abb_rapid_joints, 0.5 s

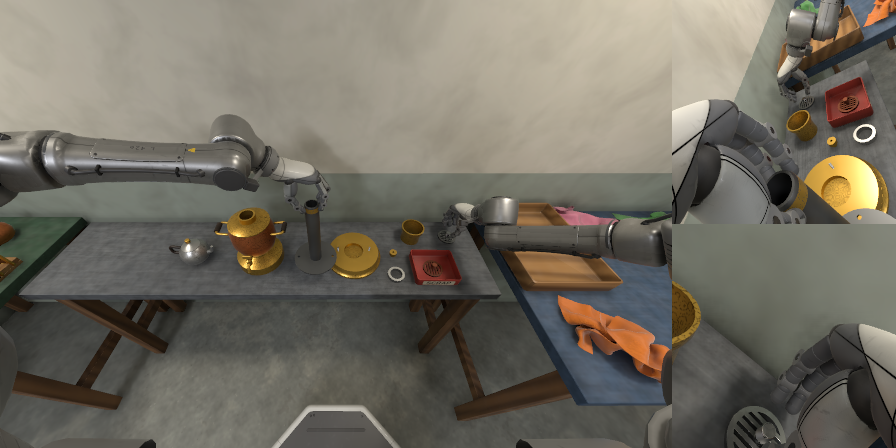R joints 61 66 -99 83 30 -18 77, 725 -422 48, 6 0 -100, 99 10 6, 34, tips 14 25 134, 25 76 136, 6 76 136, -11 76 131. L joints 81 63 -80 123 81 -37 13, 585 67 282, 3 -9 -100, -37 92 -10, 29, tips 16 -33 132, 28 -76 134, 5 -79 134, -12 -85 131. Torso joints 705. Base. Head 0 46. Camera 138 -1 685, 69 0 -72, 0 -100 0
T_ROB_R: MoveAbsJ [60.7,66.1,-99.1,82.8,30.0,-18.2,77.4], vmax, fine, tool0;
T_ROB_R: g_MoveTo 34.5;
T_ROB_R: Set_thumb [14.4,25.3,134.0];
T_ROB_R: Set_index [24.9,76.0,135.5];
T_ROB_R: Set_middle [6.2,75.8,135.8];
T_ROB_R: Set_ring [-11.3,76.3,130.9];
T_ROB_L: MoveAbsJ [81.0,63.2,-80.2,123.3,81.3,-37.2,13.4], vmax, fine, tool0;
T_ROB_L: g_MoveTo 28.6;
T_ROB_L: Set_thumb [15.8,-32.9,132.4];
T_ROB_L: Set_index [27.5,-76.1,134.5];
T_ROB_L: Set_middle [5.2,-79.1,134.3];
T_ROB_L: Set_ring [-11.5,-85.2,131.1];
Set_torso [705.0];
Set_base [0.0,0.0,0.0];
Set_head [0.0,45.8];

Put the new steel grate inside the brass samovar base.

T_ROB_R: MoveAbsJ [57.5,64.4,-96.8,80.4,27.7,-17.6,77.9], vmax, fine, tool0;
T_ROB_R: g_MoveTo 34.0;
T_ROB_R: Set_thumb [14.6,25.3,134.0];
T_ROB_R: Set_middle [6.2,75.9,135.8];
T_ROB_L: MoveAbsJ [81.1,63.3,-80.1,123.4,81.4,-37.3,13.4], vmax, fine, tool0;
T_ROB_L: g_MoveTo 14.1;
T_ROB_L: Set_thumb [20.6,-56.1,123.2];
T_ROB_L: Set_index [24.8,-66.3,132.6];
T_ROB_L: Set_middle [5.4,-68.8,130.9];
T_ROB_L: Set_ring [-11.5,-85.4,131.1];
